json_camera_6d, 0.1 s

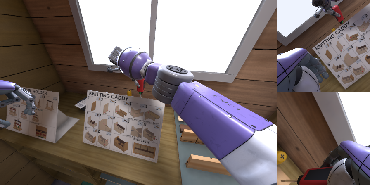R 6 -57 593, 47 81 34, 24 -50 83, 36, tips 16 21 124, 20 72 125, 5 71 125, -12 70 122. L -336 66 256, 0 85 53, -31 50 -81, 32, tips 15 -23 124, 23 -70 125, 6 -70 125, -10 -40 66. Base. Head -16 32. Camera 526, 0 -85 -53
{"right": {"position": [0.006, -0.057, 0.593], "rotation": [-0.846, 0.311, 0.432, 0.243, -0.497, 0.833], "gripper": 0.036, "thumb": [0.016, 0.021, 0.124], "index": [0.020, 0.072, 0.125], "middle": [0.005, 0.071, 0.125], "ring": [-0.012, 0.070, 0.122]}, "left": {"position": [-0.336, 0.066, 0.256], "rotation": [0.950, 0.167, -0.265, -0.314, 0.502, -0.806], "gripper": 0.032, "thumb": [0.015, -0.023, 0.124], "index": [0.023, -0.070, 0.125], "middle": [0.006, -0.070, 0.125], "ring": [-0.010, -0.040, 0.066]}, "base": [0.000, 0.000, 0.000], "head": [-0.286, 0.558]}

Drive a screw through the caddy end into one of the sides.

{"right": {"position": [0.017, -0.073, 0.577], "rotation": [-0.887, 0.259, 0.383, 0.222, -0.487, 0.845], "gripper": 0.021, "thumb": [0.016, 0.057, 0.111], "index": [0.021, 0.050, 0.118], "middle": [0.005, 0.060, 0.121], "ring": [-0.012, 0.064, 0.120]}, "left": {"position": [-0.336, 0.066, 0.255], "rotation": [0.950, 0.168, -0.263, -0.312, 0.502, -0.806], "gripper": 0.032, "thumb": [0.015, -0.023, 0.124], "index": [0.023, -0.071, 0.126], "middle": [0.006, -0.070, 0.125], "ring": [-0.010, -0.040, 0.066]}, "base": [0.000, 0.000, 0.000], "head": [-0.286, 0.558]}
